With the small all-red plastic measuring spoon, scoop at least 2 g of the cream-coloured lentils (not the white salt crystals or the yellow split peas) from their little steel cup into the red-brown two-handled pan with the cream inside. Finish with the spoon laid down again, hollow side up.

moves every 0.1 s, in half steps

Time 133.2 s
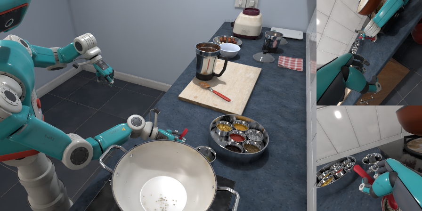C537 R520642394580537546550501413005t511520572i512539573m504530542r493529537l486527533e441624361 L451620437500600499414500552016t510487572i511452573m504471549r494473543l486474539e395608469

R497516495484508528500
R497514497483508531500
R501516498481508531500
R502516501482504529500
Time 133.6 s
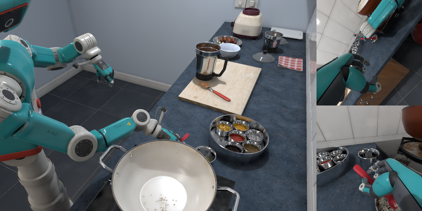C537 R520647393572559536544500410005t511520572i512539573m504530542r493529537l486527533e444621366 L451620438500600499414500552016t510487572i511452573m504471549r494473543l486474539e395608469

R502514508486494526500
R498510511487484522500e521476509
R497508513488478519500e518480500
R495508514488476517500
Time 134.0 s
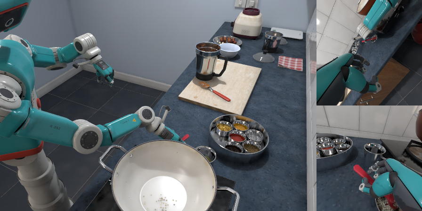C537 R520650396558574535553499415005t511520572i512539573m504530542r493529537l486527533e447617368 L451620438500600499414500552016t510487572i511452573m504471549r494473543l486474539e395608469

R493508514489476515500
R492508516487476515500
R494506516485476516500
R492508516484476518500
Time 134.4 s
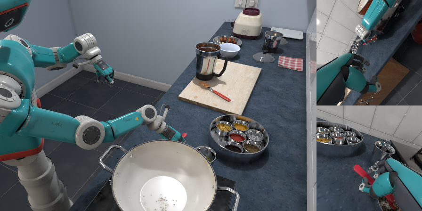C537 R519653400543583536567498426005t511520572i512539573m504530542r493529537l486527533e449615370 L451620438500600499414500552016t510487572i511452573m504471549r494473543l486474539e395608469

R490508517482476519500e519466518
R487506515479474517500e517464519
R486504512479474515500e510470518
R481504515480470513500e506478515
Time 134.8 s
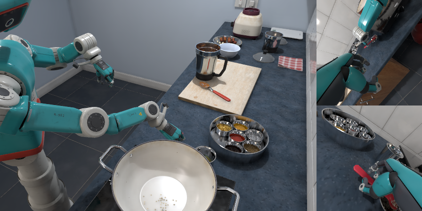C537 R516655405523593528581497442005t511520572i512539573m504530542r493529537l486527533e452609373 L451620438500600499414500552016t510487572i511452573m504471549r494473543l486474539e395608469

R479504513482470510500e505488505
R476502512482468510500e501494498
R473500508481468509500e502502493
R471500509481468507500e500506492
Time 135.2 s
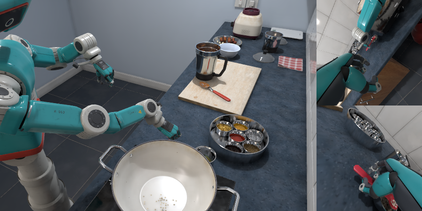C537 R512656408511598519593496463005t511520572i512539573m504530542r493529537l486527533e453608372 L451620438500600499414500552016t510487572i511452573m504471549r494473543l486474539e395608469

R473500507481468507500
R473500507481468507500
R474498502481468505500
R475498500482470502500
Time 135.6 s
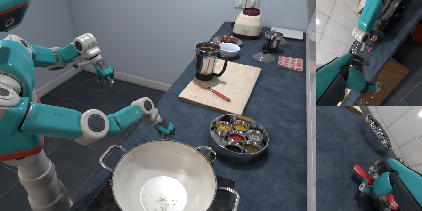C537 R507657410505600506599496486005t511520572i512539573m504530542r493529537l486527533e453610370 L451620438500600499414500552016t510487572i511452573m504471549r494473543l486474539e395608469

R483498498488480501500
hold
R495498497
hold
